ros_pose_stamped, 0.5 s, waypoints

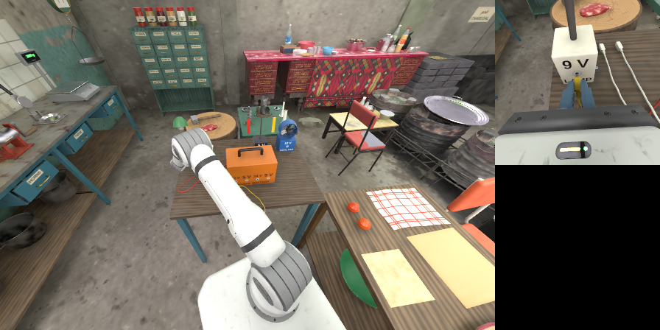R 852 110 54, 78 -25 -57, -30 -95 0, 12. Base. Camera -2 115 757, 64 -30 -70, -42 -91 0
pose: {position: {x: 0.8520, y: 0.1097, z: 0.0537}, orientation: {x: 0.876, y: -0.137, z: 0.458, w: 0.069}}
gripper: {position: 0.0117}
base: {forward: 0.0000, left: 0.0000, turn_left: 0.000}

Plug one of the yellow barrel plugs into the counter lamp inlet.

pose: {position: {x: 0.8673, y: 0.1047, z: 0.0537}, orientation: {x: 0.877, y: -0.132, z: 0.458, w: 0.067}}
gripper: {position: 0.0000}
base: {forward: -0.0001, left: 0.0000, turn_left: 0.000}
